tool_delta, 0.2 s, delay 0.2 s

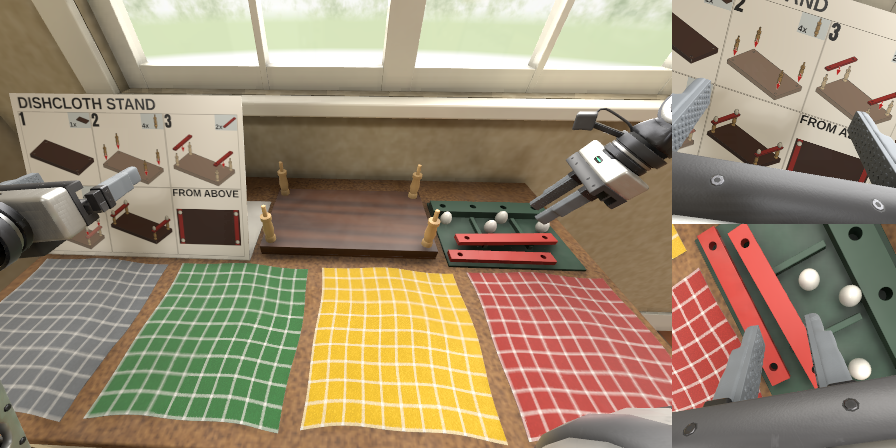R 380 305 377, -45 88 13, 30 2 95, 34. L -337 190 298, -13 21 97, 99 0 14, 110. Base. Head -18 42. Camera 407, 0 67 74, 100 0 0

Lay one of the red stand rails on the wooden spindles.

R474513501511503475500 L500500500 B500500500
